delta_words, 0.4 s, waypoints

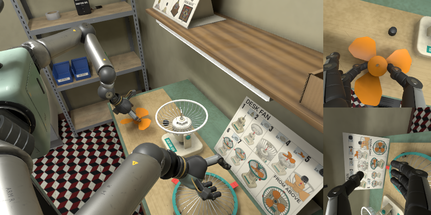R 116 593 403, 75 64 19, -54 75 -40, 64, tips 0 -41 145, 23 40 147, 0 40 147, -23 40 146. L -207 743 903, 41 88 24, 51 -1 -86, 41, tips 0 31 145, 23 -89 139, 0 -27 146, -23 -89 140. Base. Camera 850, -6 61 79, 100 10 0

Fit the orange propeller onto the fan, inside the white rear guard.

R right 0 open 1t500500500i500500500m500500500r500500500 L right 2 up 106 near 1 cw 5 close 15t500490498i500509505m500515496r500503502 B500500500
